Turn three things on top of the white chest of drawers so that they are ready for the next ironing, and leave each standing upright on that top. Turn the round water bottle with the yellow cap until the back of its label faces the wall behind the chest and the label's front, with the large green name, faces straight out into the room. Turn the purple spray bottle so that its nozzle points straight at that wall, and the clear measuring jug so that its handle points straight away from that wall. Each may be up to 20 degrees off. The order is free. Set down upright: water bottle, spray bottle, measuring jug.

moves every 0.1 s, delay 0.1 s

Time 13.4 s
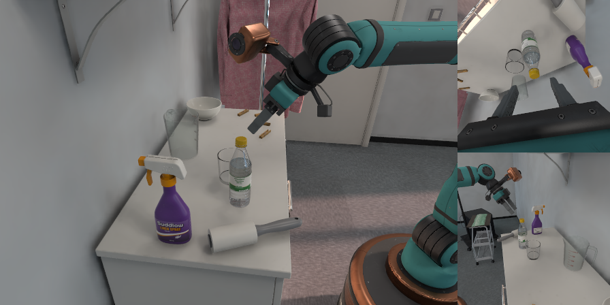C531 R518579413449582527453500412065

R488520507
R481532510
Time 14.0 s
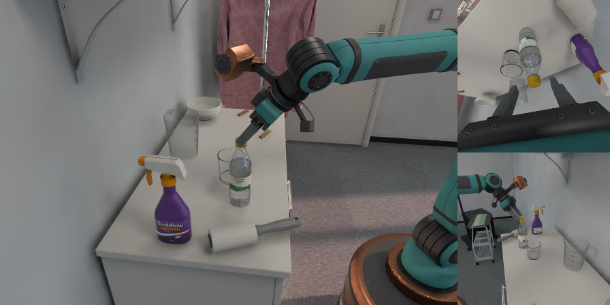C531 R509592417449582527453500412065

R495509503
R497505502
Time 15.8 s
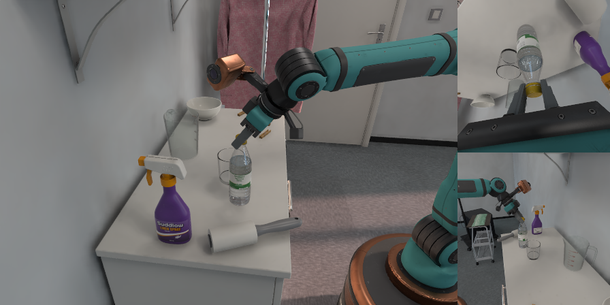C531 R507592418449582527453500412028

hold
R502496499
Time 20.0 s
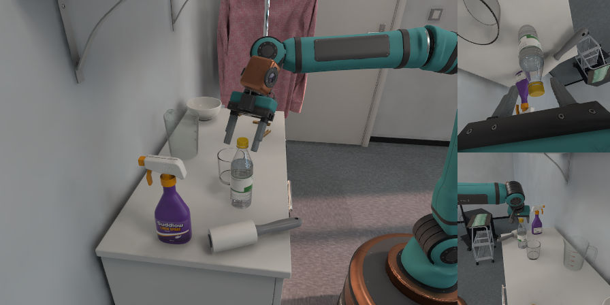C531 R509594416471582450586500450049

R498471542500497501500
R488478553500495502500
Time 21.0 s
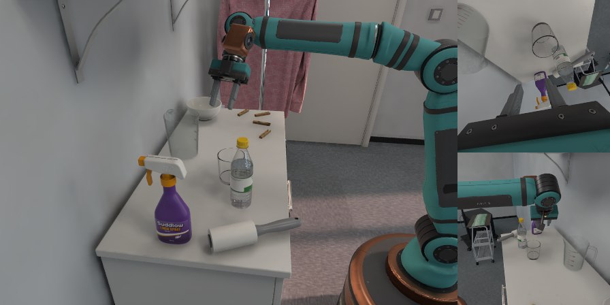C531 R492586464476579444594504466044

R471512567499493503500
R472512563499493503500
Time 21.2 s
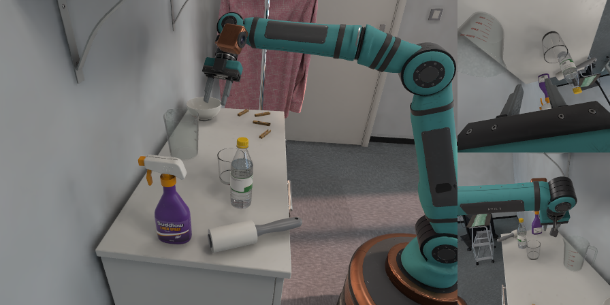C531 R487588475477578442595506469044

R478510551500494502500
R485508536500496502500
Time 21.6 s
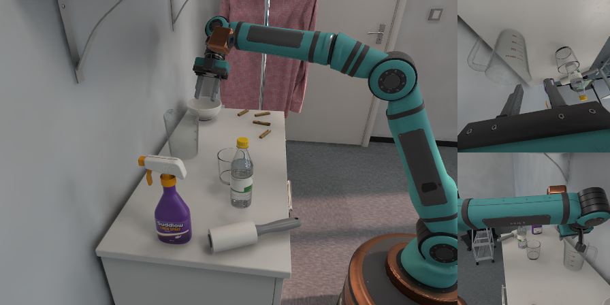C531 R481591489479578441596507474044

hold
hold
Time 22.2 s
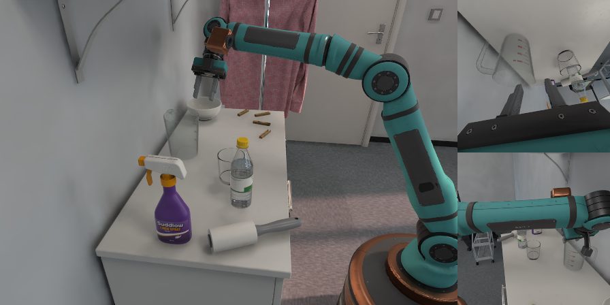C531 R480593490479577441597508475044

R494524478
R492532472
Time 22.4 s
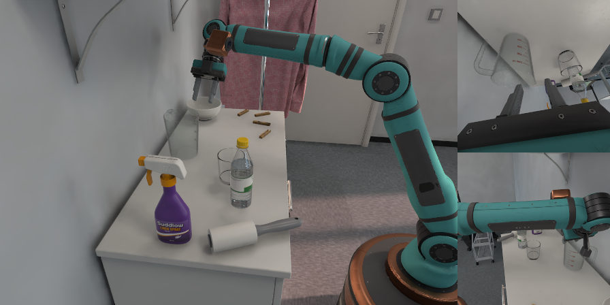C531 R479597487479577440597507476044

R492533471
R493530475
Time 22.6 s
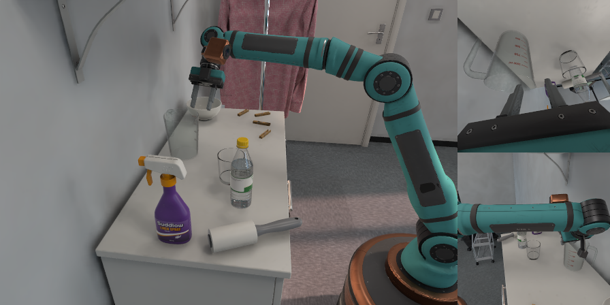C531 R477603482479577440597507476044

R496521482
R498512489
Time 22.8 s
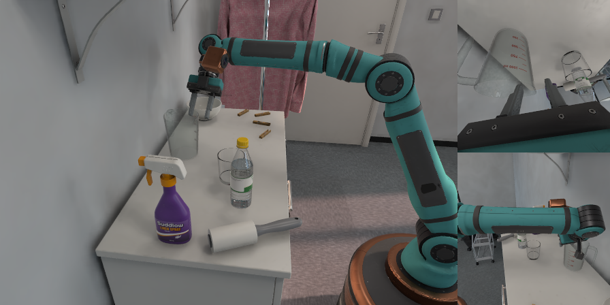C531 R476606480479578440597507476044

R499506494
R500504496
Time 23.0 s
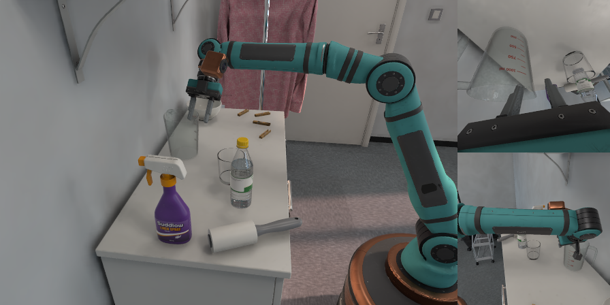C531 R476607478479577440597508476044

R500503497
hold
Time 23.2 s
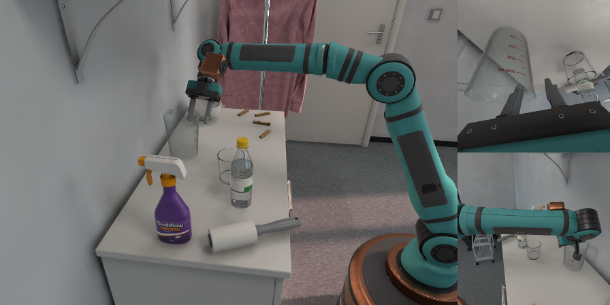C531 R476608478479577440597507476044

hold
R501498499500500500460
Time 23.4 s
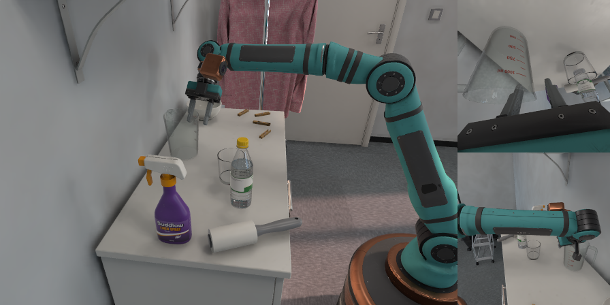C531 R476608478479577440597507476044

R502498499500500500460
R502498499500500500460
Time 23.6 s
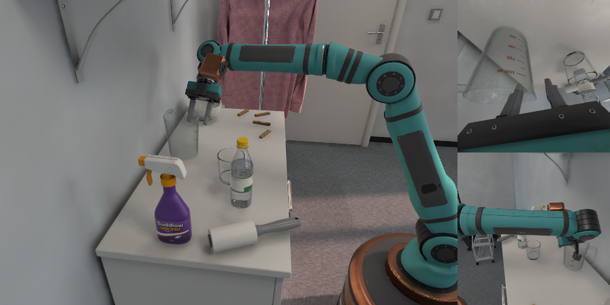C531 R476608478479577440597507476023

R502498500500500501477
hold
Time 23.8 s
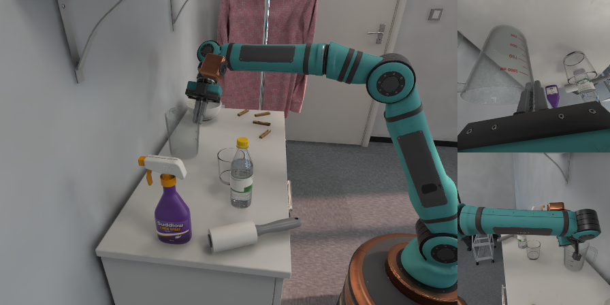C531 R476608478479577440597508476005

R501499500
R501498500500500500500
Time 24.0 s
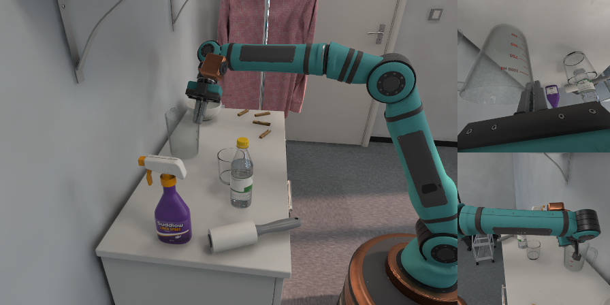C531 R476608478479577440597508476005

R501494499
R501490499
R501486499
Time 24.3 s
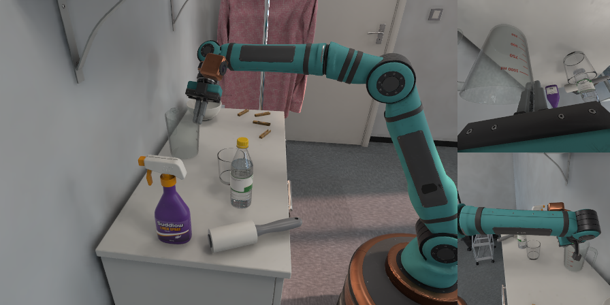C531 R476607478479577440597507476005

R502485500
R502488500
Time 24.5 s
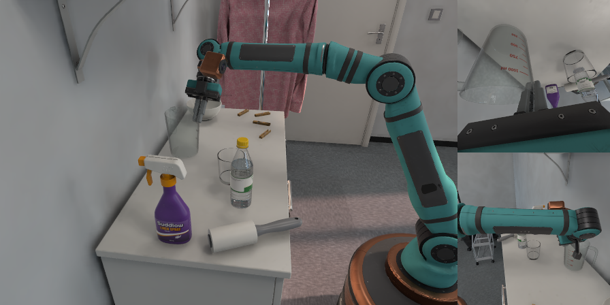C531 R476605478479577440597507476005

hold
R501495500
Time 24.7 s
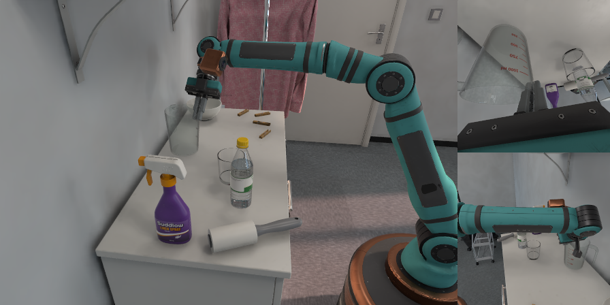C531 R476604478479577440597507476005

hold
hold
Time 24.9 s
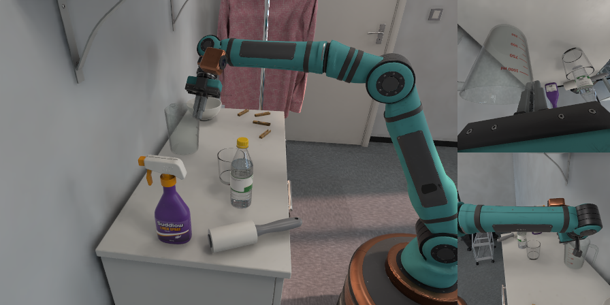C531 R476604478479577440597507476005

hold
R502498498500503501505
R502498496500507501500
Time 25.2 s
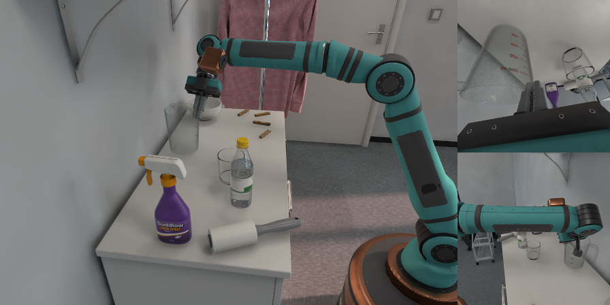C531 R476604478479577440597507476005

R501497493500514501500
R501497491501520501500
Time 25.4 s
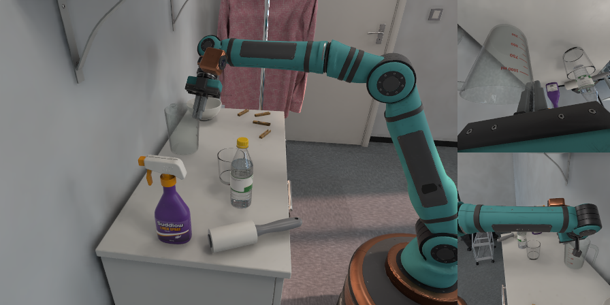C531 R476604477477577441596507472005

R500497490501524500500
R500497489500526501500
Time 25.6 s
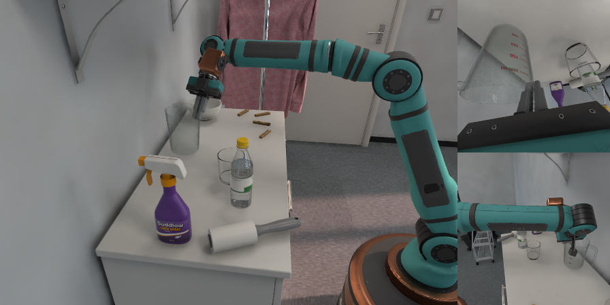C531 R475604476470577444592508461005

R499497490500526501500
R498498491500527501500
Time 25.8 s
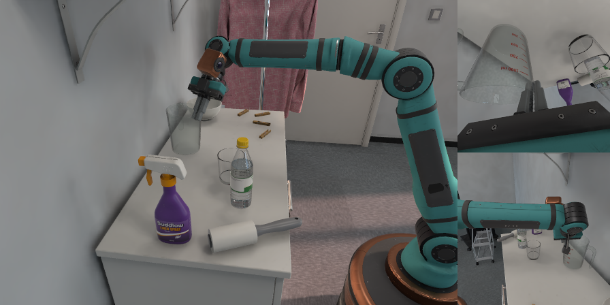C531 R475604474461577450584507446005

R498498492500527501500
R497498492500527501500
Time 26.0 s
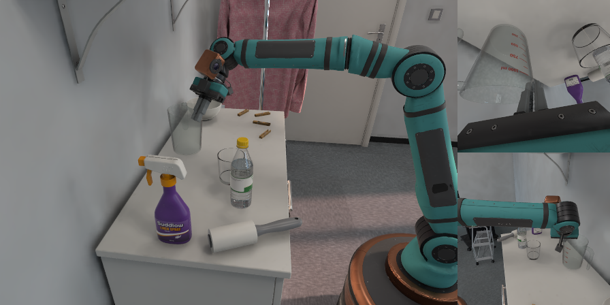C531 R474604473454578457575507434005

R497498493500526501500
R496497493500526501500
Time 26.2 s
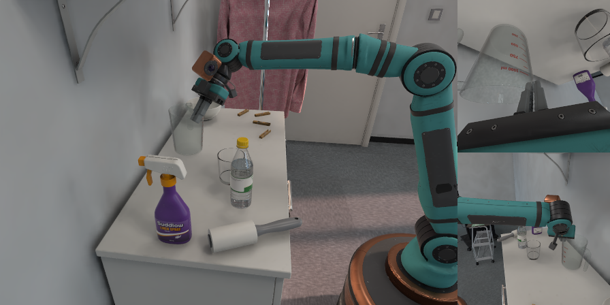C531 R474604471448577464564507424005

R496497494501526501500
R495497495501527501500
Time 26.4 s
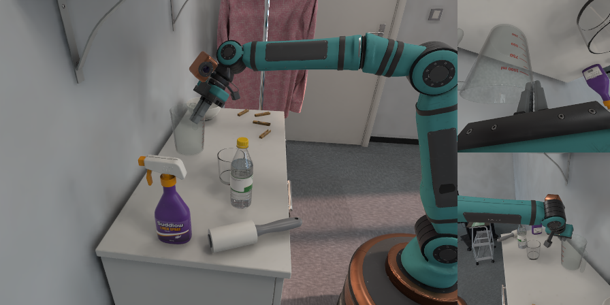C531 R473604471445577469556507417005

R496497496501527501500
R495498497500527501500
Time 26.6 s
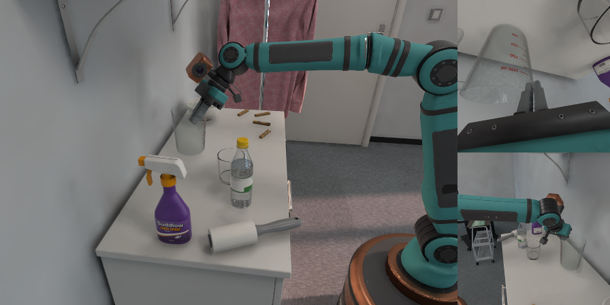C531 R472604470440578481539508408005

R495497498500526501500
R495497498500526501500
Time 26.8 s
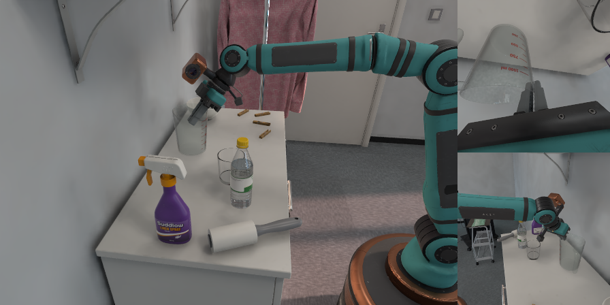C531 R471604469438577490525507404005

R495498500500526500500
R495498500500527500500
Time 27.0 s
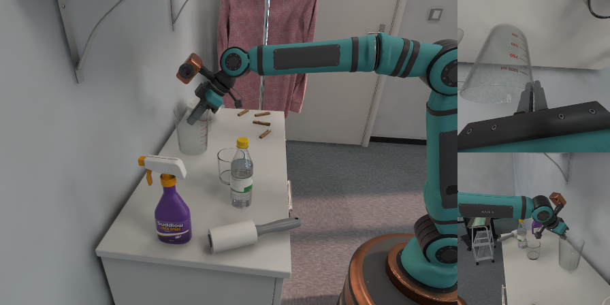C531 R470604469437577498511507401005

R495498502501527500500
R495498502501527501500
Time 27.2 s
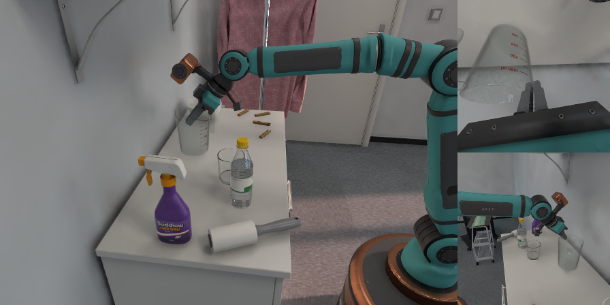C531 R469604470437578505500507400005

R495498503501527501500
R496497504500527501500
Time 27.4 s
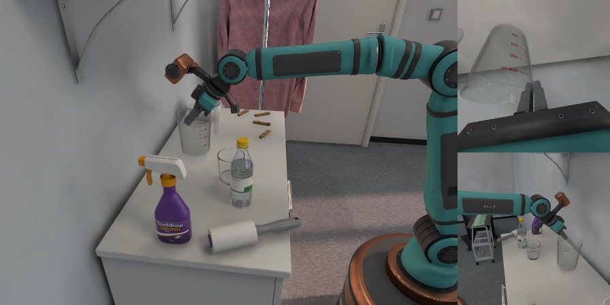C531 R468604470439578515486507401005

R496497505500527501500
R497497506501527500500
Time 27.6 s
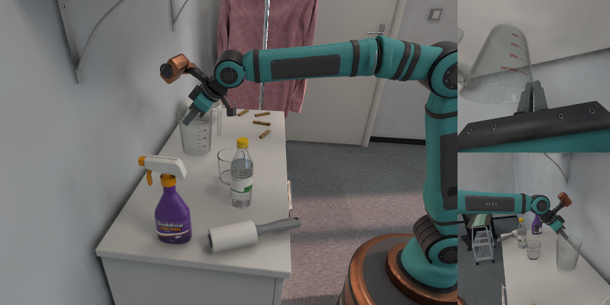C531 R467604471442578526468507406005

R497498506501526500500
R498498507501526500500
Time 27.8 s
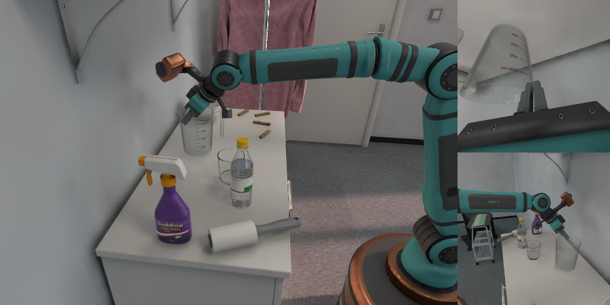C531 R466604472446578532457507410005

R499497508501527501500
R500498508501527500500
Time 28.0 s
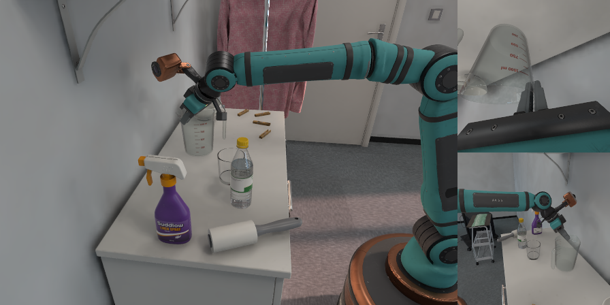C531 R466604473452578541442507419005

R500501509500527500500
R500504509500525500500
